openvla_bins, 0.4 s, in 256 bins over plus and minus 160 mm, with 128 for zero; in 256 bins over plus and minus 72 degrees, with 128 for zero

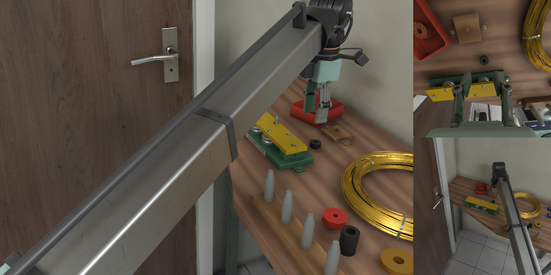R 248 -59 956, 0 87 50, 27 48 -83, 45. Base. Camera 519, 0 -87 -50

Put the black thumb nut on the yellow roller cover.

132 142 134 128 105 114 113 128 128 128
